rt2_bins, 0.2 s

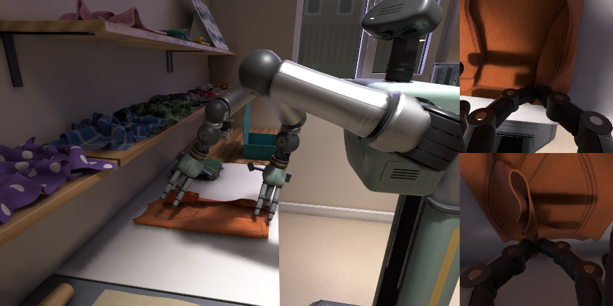R 677 -24 840, 48 2 -88, -1 100 1, 0, tips 0 -10 145, 23 83 143, 0 7 147, -23 77 145. L 378 -56 807, 26 0 -97, 6 -100 1, 0, tips 0 9 146, 23 -78 145, 0 -7 147, -23 -78 145. Base. Camera 364 789 1268, 15 -93 -32, -99 -17 2

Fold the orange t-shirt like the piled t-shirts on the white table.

0 128 137 122 133 133 128 255 128 128 128 128 128 128 128 128 128 128 128 128 128 133 126 128 128 133 255 128 128 128 128 128 128 128 128 128 128 128 128 128 128 128
